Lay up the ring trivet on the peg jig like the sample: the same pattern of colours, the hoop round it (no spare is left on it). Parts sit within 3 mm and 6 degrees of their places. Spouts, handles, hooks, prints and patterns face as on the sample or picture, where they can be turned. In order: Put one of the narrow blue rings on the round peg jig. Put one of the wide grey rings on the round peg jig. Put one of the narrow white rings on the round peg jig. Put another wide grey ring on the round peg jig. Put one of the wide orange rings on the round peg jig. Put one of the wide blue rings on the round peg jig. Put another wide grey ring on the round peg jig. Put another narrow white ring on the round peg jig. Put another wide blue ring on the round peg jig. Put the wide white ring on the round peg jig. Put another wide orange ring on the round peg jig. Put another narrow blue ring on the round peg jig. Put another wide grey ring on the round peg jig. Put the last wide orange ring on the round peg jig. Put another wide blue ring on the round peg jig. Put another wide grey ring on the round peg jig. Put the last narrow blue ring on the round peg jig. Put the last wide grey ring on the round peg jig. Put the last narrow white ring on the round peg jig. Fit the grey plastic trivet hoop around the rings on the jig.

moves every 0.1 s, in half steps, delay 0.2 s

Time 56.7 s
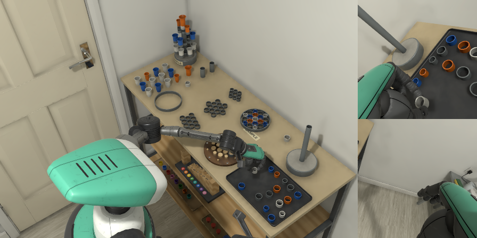C546 R551783380499600500597501524096t515488623i521606624m504606625r487607622l472604602e500770300 L551830505504600501403504477009t515471624i515439625m506455565r490458558l478459552e444791530

L426502577499492502500
L432504569499492502500
L443506561499492502500
L459512542500494500500
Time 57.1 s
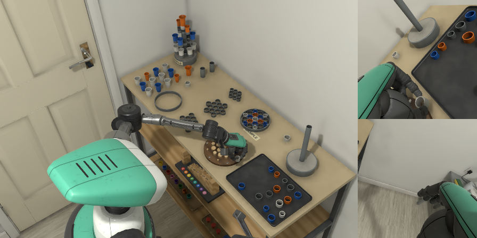C546 R551783380499600500597501524096t515488623i521606624m504606625r487607622l472604602e500770300 L535830521504600501404504471009t515471624i515439625m506455565r490458558l478459552e426778536

L476512526500494500500
L488510510
hold
hold
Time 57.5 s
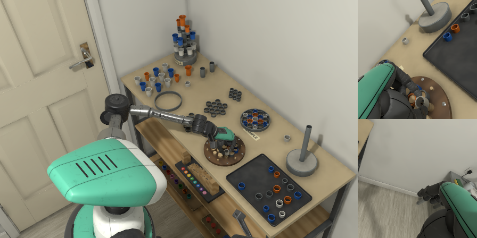C546 R551783379499600500597501524096t515488623i521606624m504606625r487607622l472604602e500770300 L528832529504600501406504467009t515471624i515439625m506455565r490458558l478459552e420771537

hold
L503506499
L505514498
L504518497
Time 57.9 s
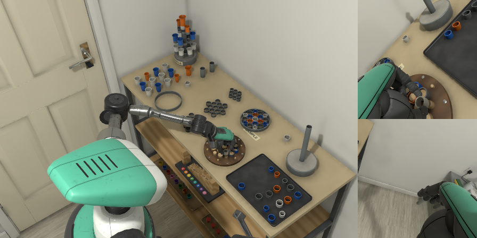C546 R551783380499600500597501524096t515488623i521606624m504606625r487607622l472604602e500770301 L528833529504600501406504467009t515471624i515439625m506455565r490458558l478459552e421771537

L500514500
L500508500
L500504500
hold
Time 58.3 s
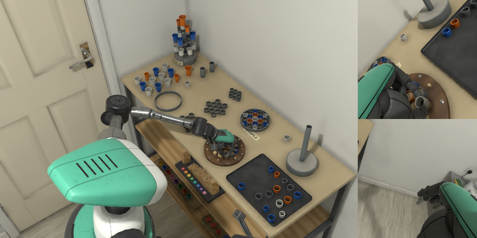C546 R551783380499600500597501524096t515488623i521606624m504606625r487607622l472604602e500770301 L528836529504600501406504467009t515471624i515439625m506455565r490458558l478459552e421773537

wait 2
L500500500t501496499i501504499
L500502500t499500500i500501500
Lt500501500i500499500
Lt500502500i500498500
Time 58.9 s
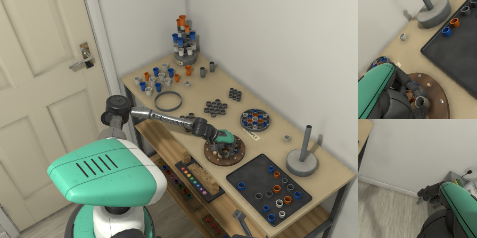C546 R551783380499600500597501524096t515488623i521606624m504606625r487607622l472604602e500770300 L529837529504600501406504467009t515471624i516439625m506455565r490458558l478459552e421773537

Lt500502500i499498500
Lt500502500i499497500
L498494499t500508500i499490500m500501503r500500502l500501502
L499488497500502500500t501508500i500489500m500501505l501502503
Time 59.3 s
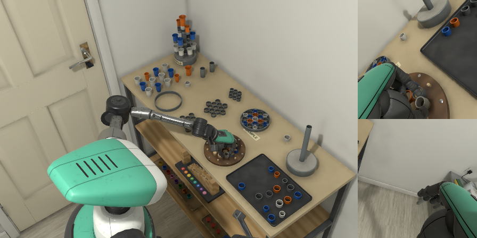C546 R551783380499600500597501524096t515488623i521606624m504606625r487607622l472604602e500770300 L529837529504600501406504467013t514474624i515437626m506455565r490458558l478459552e421773537

L504478488500510500500t500505500m500499504r500501506l501501505
L508474475500518500500t500502500m500499504
L515478452500528500500m500501505r500501505l500500503
L521488430500534500500m500501504r500500502
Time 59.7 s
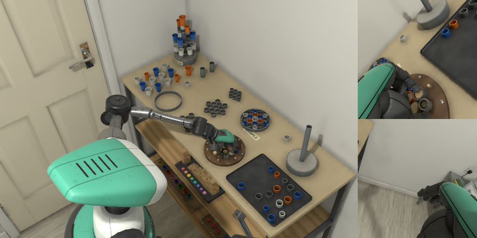C546 R551783380499600500597501524096t515488623i521606624m504606625r487607622l472604602e500770300 L529834527504600501404504471025t515481624i515426626m506455569r490459562l479461556e421773537

L526494415500538500500m500500502r500500502l500500502e533534496
L530498408500540500500m500500501e541538493
L531500406500540500500
L529504409500538500500
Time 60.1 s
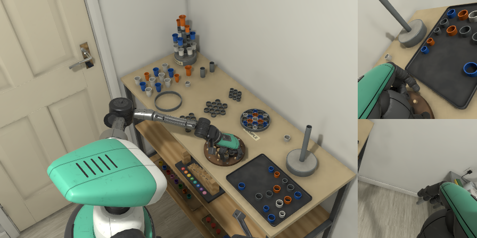C546 R551783380499600500597501524096t515488623i521606624m504606625r487607622l472604602e500771301 L533832513504600500400504495026t515481624i515426626m506456574r490459566l479461559e428779536

L524512420500538500500
L519518434498536499500
L512524457498530499500
L507522477500522500500
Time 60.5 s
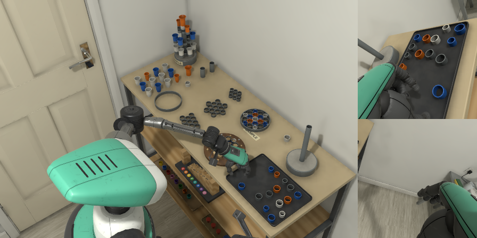C546 R551783379499600500597501524096t515488623i521606624m504606625r487607622l472604602e500770300 L539833495503600500403503523025t515481624i515426626m506457574r490459566l479461560e437788533

L504514493501512498500
hold
hold
hold
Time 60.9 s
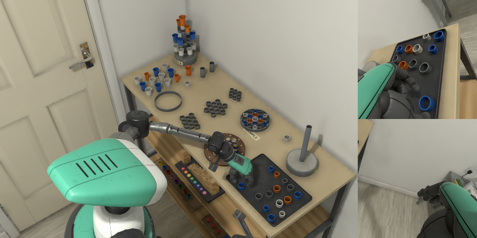C546 R551783380499600500597501524096t515488623i521606624m504606625r487607622l472604602e500770300 L541837491504600499407504536025t515481624i515426626m506457574r490459566l479461560e439790532

L499510502t500498501i500504500
L499520502499500502500t500495501i500506500
L500522500t500495500i500506500
L500514500t500494500i500506500
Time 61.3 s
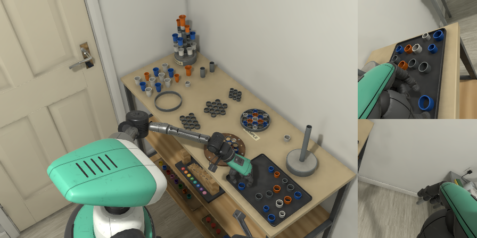C546 R551783379499600500597501524096t515488623i521606624m504606625r487607622l472604602e500770300 L541839491503600499407503536022t515480625i515429626m506457574r490459566l479461560e439790532

L500506500t500494500i500506500
L500502500t500495500i500506500
hold
Lt501495498i501506498m500500499r500500499l500500499
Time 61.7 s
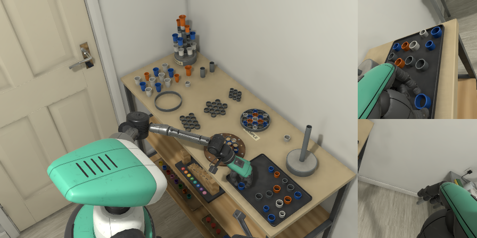C546 R551783379499600500597501524096t515488623i521606624m504606625r487607622l472604602e500770300 L541841491503600499407503536013t515474625i515434626m506457574r490459566l479461560e439791531

Lt501491497i501508497m500500497r500500497l500500497
L500498500l501500497
L500486500t500491498i501508498m500500497r500500497
L500474500500498500500m500500497r500500497l501499498
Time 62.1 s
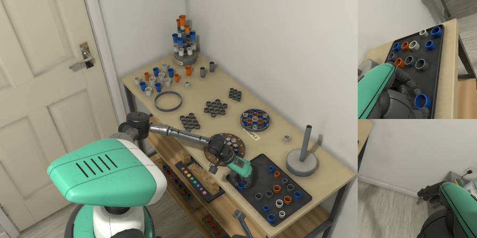C546 R551783380499600500597501524096t515488623i521606624m504606625r487607622l472604602e500770300 L541842491503600499407503536012t515473624i515436625m507456572r490459564l479461557e439791531

L497460505500490500500i501509498m500500497l500500498
L495452515500482500500m500500497r500500497l500500498
L487456545500472500500m500500497l500500498
L479468574500466500500
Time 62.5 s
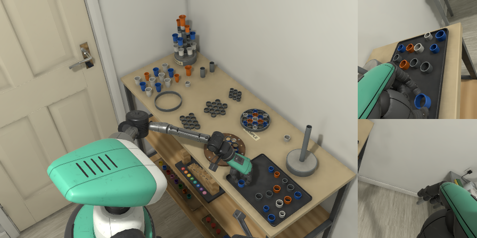C546 R551783379499600500597501524096t515488623i521606624m504606625r487607622l472604602e500770300 L540834492503600499404503529012t515473624i515436625m507456568r490459561l479460555e438789532

L470484597500462500500m500500497r500499498l500499498
L468494607500462500500
L468498611500462500500
L469502608500462500500m500499499r499499499
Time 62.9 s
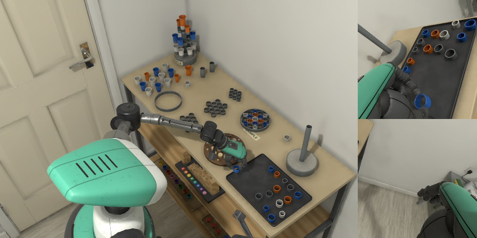C546 R551783380499600500597501524096t515488623i521606624m504606625r487607622l472604602e500770300 L535830510504600500400504504012t515473624i515436625m507456565r490459558l479459553e428779536

L472504598500460500500
L475508583501462503500
L482510560501470503500
L489514535500478500500
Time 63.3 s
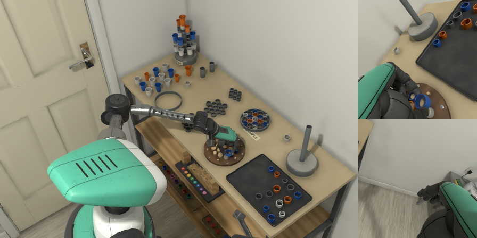C546 R551783380499600500597501524096t515488623i521606624m504606625r487607622l472604602e500770300 L529830531504600500403504477012t515473624i515436625m507455564r490458558l478459552e421770537

L495508515500488500500
L497502505
hold
L500500500503500499500
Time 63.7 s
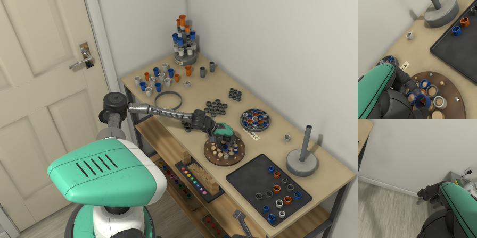C546 R551783380499600500597501524096t515488623i521606624m504606625r487607622l472604602e500770300 L528832535503600500406503467012t515473624i515436625m507455564r490458558l478459552e420769537

hold
L501500498500500500500
hold
hold
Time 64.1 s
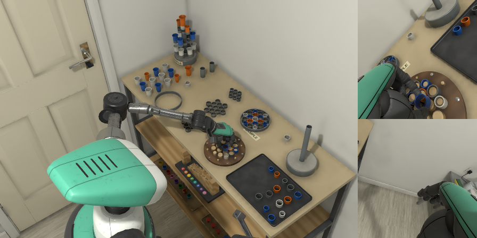C546 R551783380499600500597501524096t515488623i521606624m504606625r487607622l472604602e500770300 L528832535503600501406504467012t515473624i515436625m507455564r490458558l478459552e420769537

L499508502
L499516502
L498518499
L500514500
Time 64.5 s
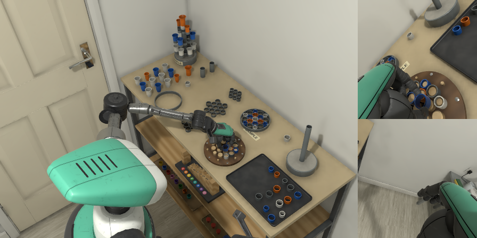C546 R551783380499600500597501524096t515488623i521606624m504606625r487607622l472604602e500770300 L528834536503600501406503467012t515473624i515436625m507455564r490458558l478459552e420770537

L500510500
L500506500
hold
hold
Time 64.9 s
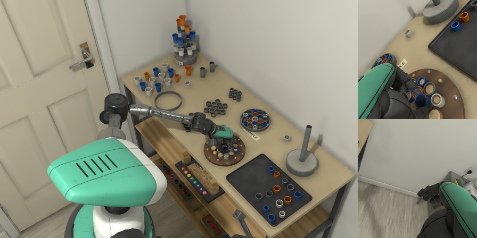C546 R551783380499600500597501524096t515488623i521606624m504606625r487607622l472604602e500770300 L528836536503600501406503467012t515473624i515436625m507455564r490458558l478459552e420771537

hold
L500500500t500496499i501505499
L500502500t499500500i500501500
Lt500501500i500499500
Lt500501500i500498500
Lt500502500i500498500
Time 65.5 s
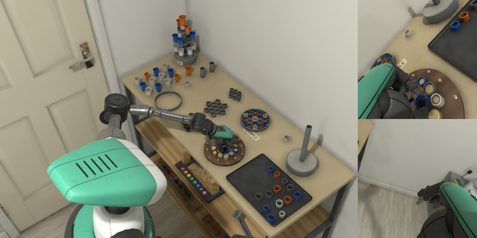C546 R551783380499600500597501524096t515488623i521606624m504606625r487607622l472604602e500770300 L528837536503600501406503467014t515474624i515435626m507455564r490458558l478459552e420771537

Lt500503500i500497500
L498494499t500507500i500492500m500500502r500501502l500501502
L501486498t500505500m500501507r501503503l500501504
L509476487500506500500m500502508r500501506l500501503
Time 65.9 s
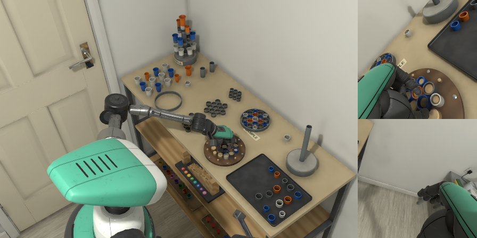C546 R551783380499600500597501524096t515488623i521606624m504606625r487607622l472604602e500770300 L528837536503600501406503467018t515477624i515432626m507455564r490458558l478459552e420771537

L520474472500512500500m499501507
L536480449500518500500l501500502
L551488429500522500500r500500502e547550494
L559494416500524500500r500500502e563558489
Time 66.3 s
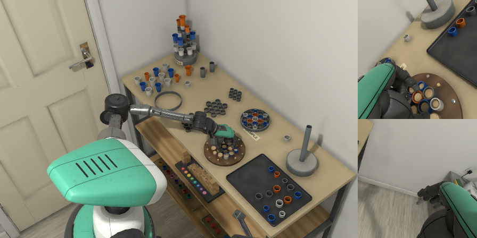C546 R551783380499600500597501524096t515488623i521606624m504606625r487607622l472604602e500770300 L530832532503600501404503472025t514481624i515425626m506457573r490460563l478460556e423774537

L564496411500524500500l500500502
L565500409500524500500m500500501r500500501
L565498409501524498500
L565498409501524498500l501500501
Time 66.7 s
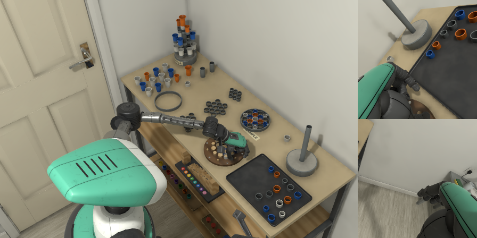C546 R551783380499600500597501524096t515488623i521606624m504606625r487607622l472604602e500770300 L543832514503600500401503489025t515481624i515425626m506457573r490459565l478461558e437787533

L563498408500524500500
L563498408500524500500
L565498409501524498500
L565500409501524498500
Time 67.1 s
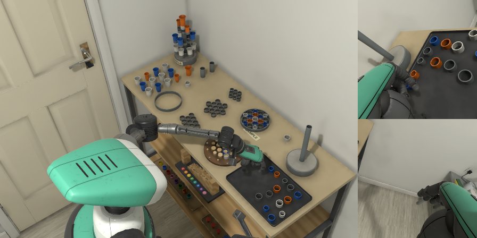C546 R551783380499600500597501524096t515488623i521606624m504606625r487607622l472604602e500770301 L556832496503600500400503506025t515481624i515425626m506457574r490460566l479461559e454795525

L562502410499524497500e574506449
L555510420498524499500
L546516434500524500500
L530524457501518498500
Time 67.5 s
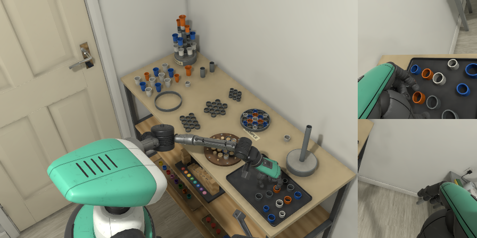C546 R551783380499600500597501524096t515488623i521606624m504606625r487607622l472604602e500770300 L569832477503600499403503523025t515481624i515425626m506457574r490460566l479461559e469797515

L517522479499514497500
L505516494
hold
hold
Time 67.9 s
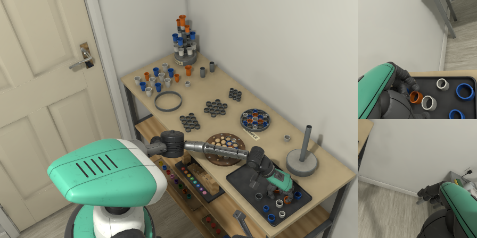C546 R551783379499600500597501524096t515488623i521606624m504606625r487607622l472604602e500770300 L575837469503600499406503535025t515481624i515425626m506457574r490460566l479461559e474798510

L497500501
L499502502t501497500i500504500
L499514502t501495500i500506500
L499524502t500495500i500506500
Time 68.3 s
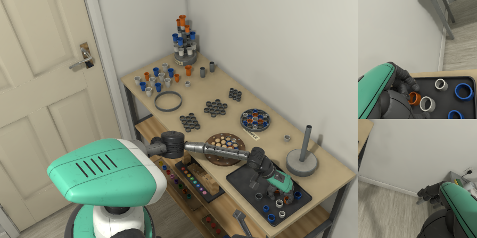C546 R551783379499600500597501524096t515488623i521606624m504606625r487607622l472604602e500770300 L575837469503600499406503535025t515481624i515425626m506457574r490460566l479461559e474798510

L498524499t500496500i500507499
L500516500t500496500i500507499
Lt500496500i500506500
Lt500496500i500504500
